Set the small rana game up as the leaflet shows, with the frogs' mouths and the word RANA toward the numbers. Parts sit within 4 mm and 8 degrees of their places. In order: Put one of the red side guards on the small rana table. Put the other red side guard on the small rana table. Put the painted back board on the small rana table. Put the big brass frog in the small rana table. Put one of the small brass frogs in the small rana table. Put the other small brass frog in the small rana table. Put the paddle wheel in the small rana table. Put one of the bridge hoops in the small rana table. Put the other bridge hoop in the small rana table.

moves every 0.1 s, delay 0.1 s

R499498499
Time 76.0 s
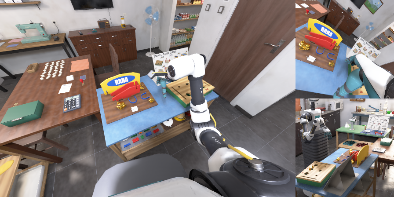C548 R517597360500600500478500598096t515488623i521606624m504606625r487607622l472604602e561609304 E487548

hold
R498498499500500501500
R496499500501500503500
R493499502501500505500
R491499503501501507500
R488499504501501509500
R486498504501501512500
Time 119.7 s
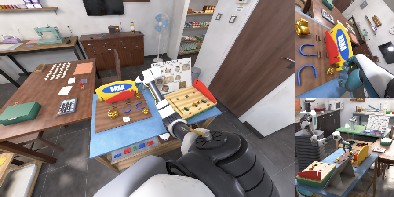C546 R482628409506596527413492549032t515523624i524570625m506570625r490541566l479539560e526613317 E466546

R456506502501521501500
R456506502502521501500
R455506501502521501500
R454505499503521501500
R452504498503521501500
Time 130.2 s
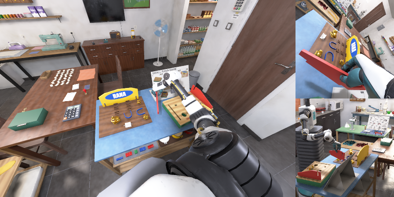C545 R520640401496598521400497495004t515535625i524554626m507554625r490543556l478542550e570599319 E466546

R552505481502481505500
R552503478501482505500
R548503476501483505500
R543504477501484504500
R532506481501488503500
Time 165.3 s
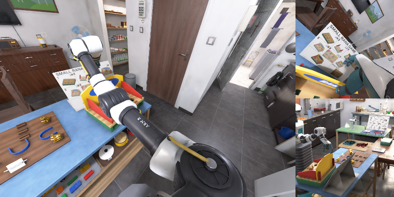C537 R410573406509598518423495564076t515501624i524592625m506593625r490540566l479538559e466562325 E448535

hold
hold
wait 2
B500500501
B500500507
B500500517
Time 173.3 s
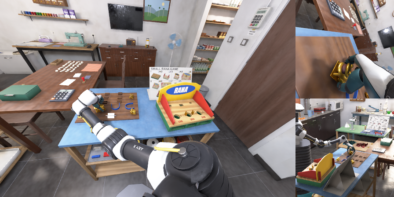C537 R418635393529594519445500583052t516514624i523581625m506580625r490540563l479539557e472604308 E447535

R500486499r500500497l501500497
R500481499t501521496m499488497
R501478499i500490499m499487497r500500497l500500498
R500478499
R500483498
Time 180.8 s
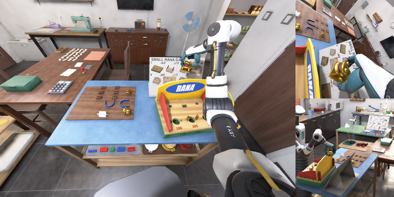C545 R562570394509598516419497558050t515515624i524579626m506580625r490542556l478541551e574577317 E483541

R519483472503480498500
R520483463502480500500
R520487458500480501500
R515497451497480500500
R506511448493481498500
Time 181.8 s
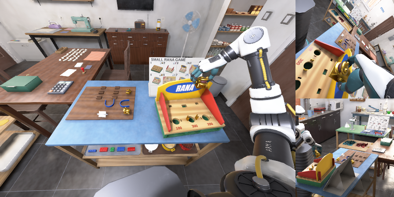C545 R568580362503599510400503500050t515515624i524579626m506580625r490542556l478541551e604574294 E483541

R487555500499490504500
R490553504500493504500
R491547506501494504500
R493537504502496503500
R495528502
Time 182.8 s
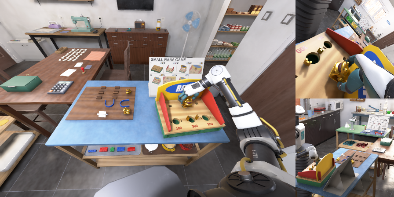C545 R562615363494599510401496485050t515515624i524579626m506580625r490542556l478541551e600588290 E483541

hold
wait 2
R499499499499500500500
R498501500498500501500
R498503500
R499503499
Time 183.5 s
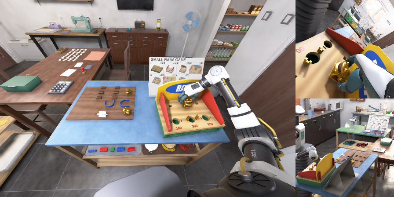C545 R562616364494599508401495485050t515515624i524579626m506580625r490542556l478541551e598589291 E483541

R499503498
R500502498
hold
R500498499
hold
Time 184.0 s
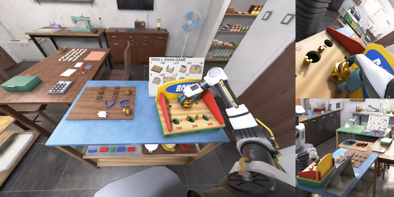C545 R562618364493599508401495485050t515515624i524579626m506580625r490542556l478541551e598590291 E483541

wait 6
R500500498
R500503498
R500505498
R500504499
hold
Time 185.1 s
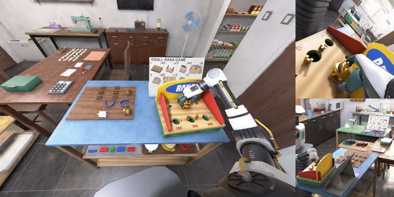C545 R562620364493599508401495485050t515515624i524579626m506580625r490542556l478541551e598591290 E483541

R500500499t501516498i500493499m499491499r500501500
Rt500505500i500498500m500497500
Rt500499500i500501500m500501500r500499500
Rt500496500i500503500m500503499r500499500
Rt500494500i500504500m500504499
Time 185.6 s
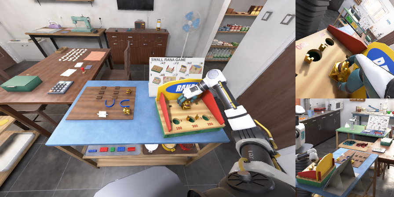C545 R563621364494599508401495485052t515515624i524581626m506583626r490542556l478541551e598591291 E483541

Rt500491500i500506500m500505500r500500503l500500503
Rt500491500i500504500r500499504l500499503
Rt500492500m500501500r500499507l501498506
Rt501494500
R499494498r500500504l500499504
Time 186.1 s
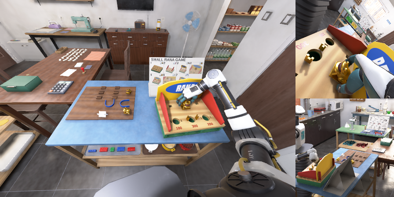C545 R563621364494600508401495485065t515507624i524587626m506587626r490540562l479539556e598591291 E483541

R499489498l500500502
R499481498t500501500r500500502l500500502
R500476497t500503500
R500477497t500504500
R499482498
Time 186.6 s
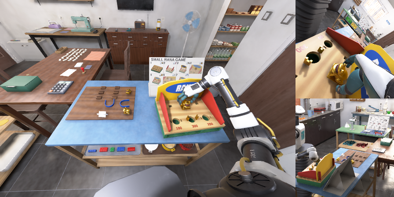C545 R563614363494599508401495485067t515505624i524587626m506587625r490540565l479539559e599588291 E483541

R499490499
hold
hold
R499491497501500500500
R498483496
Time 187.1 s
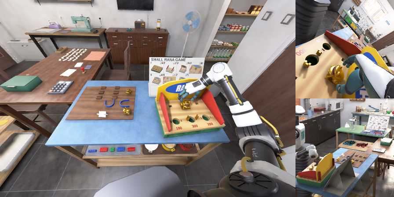C545 R562611363493599508401495485065t516507624i524587626m506587625r490540566l479539559e600586291 E483541

R496473494502499499500
R494468494503498499500
R494471494
R496480495502499500500
R498489497
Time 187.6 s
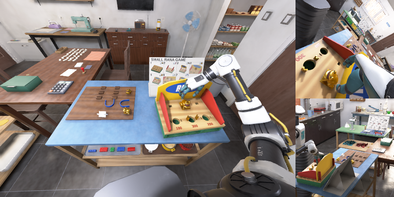C545 R561599361494599511402496483065t516507624i524587626m506587625r490540566l479539559e602581292 E483541

hold
hold
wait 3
Rt500498500i499503500m500494499
Rt499492501i496509501m499478490
Rt499485500i494515499m499464472
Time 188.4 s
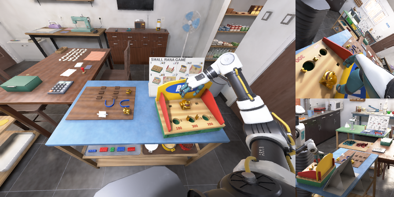C545 R561598361494599512402496483065t515506624i524588626m506584625r490540566l479539559e602581292 E483541

Rt500484499i494514498m500464460
Rt500488498i494510497m500479461
Ri498506498m500494478
Ri498502499m501498492
Rm501499496
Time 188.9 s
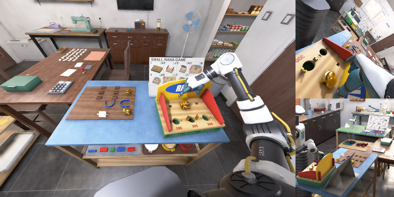C545 R561598361494599512402496483072t515488623i516606624m505545578r490540566l479539559e602581292 E483541

hold
hold
hold
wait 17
R496488498501500500500t500505501i499490502
R492477498502501500500t500512501i499481502
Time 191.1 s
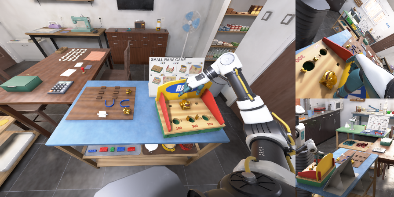C545 R561598361494599512402496483072t515488623i515605623m506543574r490540566l479539559e602581292 E483541

R486461498505502500500t500516501
R480452500507503501500t500514500i500487500
R473450507508504504500t500513500i501489500
R466456515508505507500t500512500i501495500
R461469526507506509500t500506500i500495500
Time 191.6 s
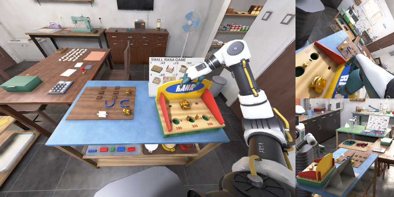C545 R552579363492597522401495487039t515508624i515581625m506543574r490540566l479539559e596579300 E483541

R459480533507507510500t500504500i500498500
R457491538504507509500t501500500
R458500539502507507500t501508499i501491499m500500498r500500499l500500499
R456509538499507504500t500502500i500497500m500501500r500500501l501500500
R454516535497506502500t500509499i501491499m500500498r500500499l500500499
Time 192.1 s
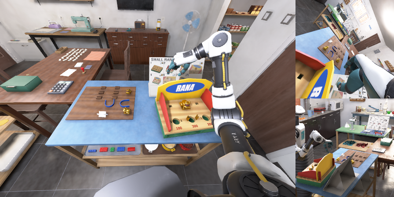C545 R532573381481594529402481497028t516516624i515575625m506543573r490540565l479539559e570586315 E483541

R453521530495506500500t499498501i499505501m500500501r500500501l500500501
R452524527495506498500
R451526524495506497500
R449526521495506496500t500498500i500502500
R449527519495507496500
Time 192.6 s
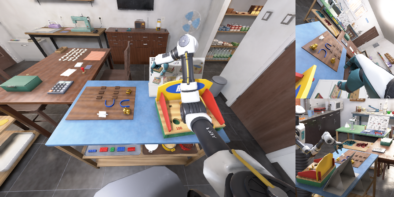C545 R510584395484596522402482508030t515516625i515578626m506543574r490540566l479539560e541587321 E483541

R448528517496507495500
R449529516498508495500
R449531514499508494500
R451534511499509494500
R452536508499510494500
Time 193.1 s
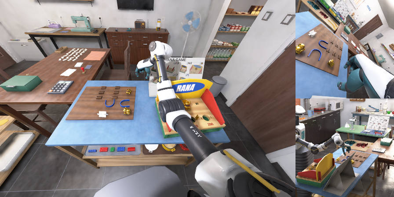C545 R486598403494598517403491521031t515515625i515578626m506543574r490540566l479539560e519583320 E483541

R452538504500510494500
R453537500501509495500
R460531495501507495500
R468525492500505496500
R481518494
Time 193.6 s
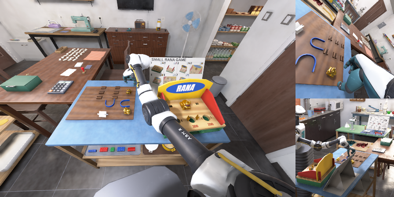C545 R465614404505599516406499534031t515515625i515578626m506543574r490540566l479539560e504582315 E483541

R492514496
R499508499501501500500
hold
hold
hold
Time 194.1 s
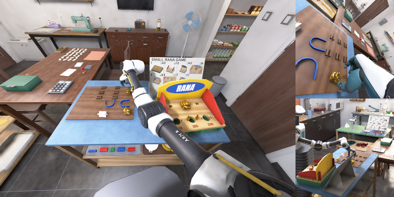C545 R461620403506598516407500536031t515515625i515578626m506543574r490540566l479539560e503583314 E483541

hold
R500506499
R501514500
R502522501
R501522501
R501518500
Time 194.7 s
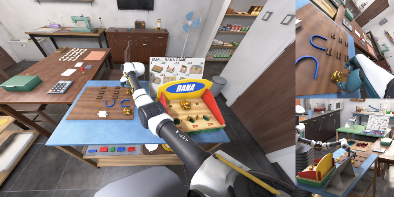C545 R462626404507598516407500536031t515515625i515578626m506543574r490540566l479539560e504583314 E483541

R500512499
R500505499
hold
hold
Rt500506500i500494500
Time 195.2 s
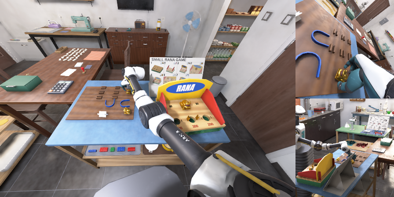C545 R462631404507598516407500536031t515515625i515578626m506543574r490540566l479539560e504584314 E483541

hold
Ri500494500
Rt500505500i500493500
Rt500504500i500493500
Rt500504500i500493500
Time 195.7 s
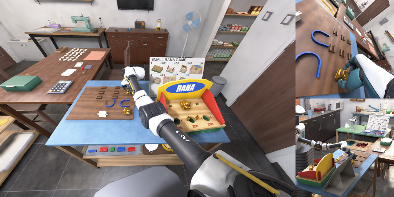C545 R462631404507598516407500536018t515523625i515568626m507543574r490540566l479539560e504584314 E483541

Rt500505500i500493500
Rt500505500i501493500
Rt500505500i500497500
Rt500503499i501495498
Rt501509497i502488496m500500498r500500498l500500498
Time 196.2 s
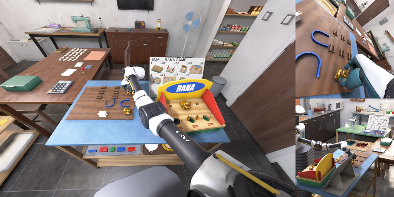C545 R462630404507598516407500536012t515527625i515564626m507543574r490540566l479539560e504584314 E483541

Rt501515495i503482494m500500497r500500497l501500497
Rt502518495i503482494
R500494498m500500497r500500497l501501497
R500490498m500500497r500500497
R500483499m500500497l500500498
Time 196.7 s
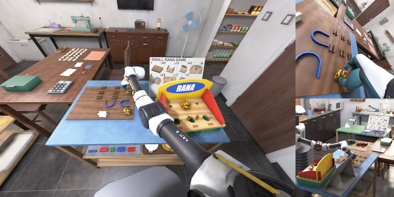C545 R462629404507598516407500536010t516527624i517561626m507544570r490540562l479540556e504584314 E483541

R499480498t501518495m500500497r500500497l500500498
R499479498
R499482498m500500497r500500497l500501498
R500488499
Rt502518495m500500497r499501498l500501498
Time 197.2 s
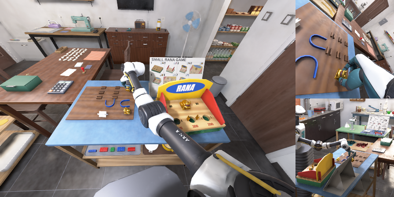C545 R462622404507598516407500536010t515527624i517561626m507544566r491540558l479540553e504582314 E483541

hold
hold
Rm500501498r500501499l500501499
R501492498500498501500
R504483498500497502500
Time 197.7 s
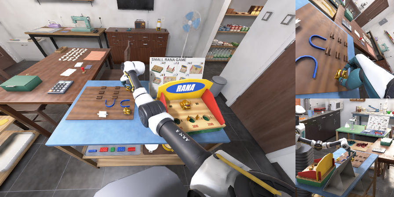C545 R462622404506599516407500536011t516527624i517561626m507544563r490542557l478542551e504582314 E483541

R513472499500494504500r500502499
R526463498499492504500
R538459497499490505500
R545459495499490504500
R548463493500490504500
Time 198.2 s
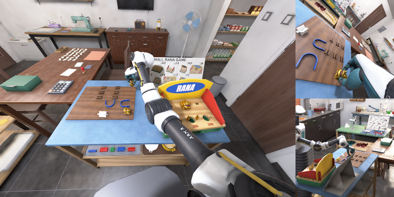C545 R475606403497599516403494523011t516527624i517561626m507545562r490543556l478542551e514582319 E483541

R549464492501491504500
R550465490501492504500
R550465489502492504500
R549465487503493504500
R549465484504493504500
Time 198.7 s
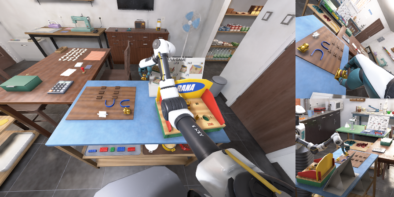C545 R498590400488598519401486510011t516527624i517561626m507545562r490543556l478542551e532583322 E483541

R549466481504493503500
R548467479504493503500
R548469477504494502500
R548470474504494502500
R547472472504494501500
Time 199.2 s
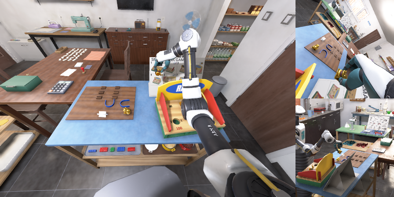C545 R521575390482595525402482498011t516527624i517561626m507545562r490543556l478542551e555583322 E483541

R546473470504494500500t503518495
R546475468503495499500
R545479466502495499500
R546484464500495498500
R546491463498495497500
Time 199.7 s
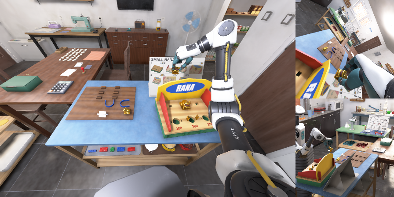C545 R543565376481594528402484489011t517527624i517561626m507545562r490543556l478542551e582578313 E483541

R546501465496495496500
R546512468494495495500
R544523474492496495500
R541532481491496494500
R538540487492497495500
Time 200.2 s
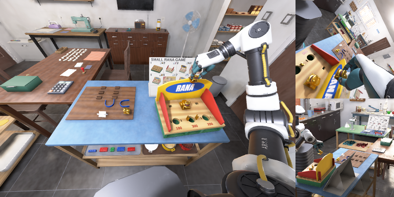C545 R564572362487598518402490483011t517527624i517561626m507545562r490543556l478542551e602571297 E483541

R534544493494498496500
R531547498496501497500
R528549503498503498500
R524550506501504498500
R521547509504505498500
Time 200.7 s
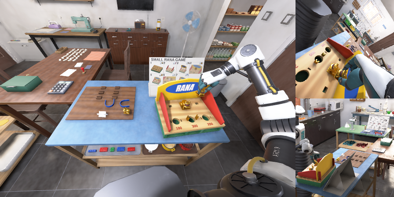C545 R579596362491599512401493484011t517527624i517561626m507545562r490543556l478542551e609571287 E483541

R516541509505505498500
R511530507505504499500
R506520503503502499500
R503513500
R500507499t500517495
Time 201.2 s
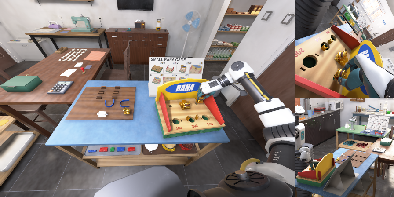C545 R585611365494598518401496489011t517527624i517561626m507545562r490543556l478542551e610573284 E483541

R499503499
hold
hold
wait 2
R498500499501501500500
R498503500
